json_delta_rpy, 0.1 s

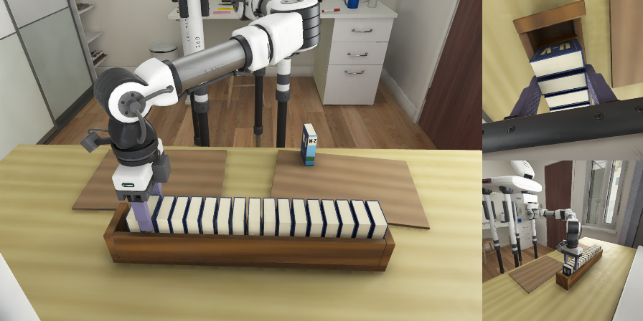R 755 -355 841, 0 0 -100, -94 33 0, 60. Base. Camera 1212 -307 1259, -78 21 -59, 27 96 -2

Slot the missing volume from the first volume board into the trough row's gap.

{"arm": {"grip": 0.48}}
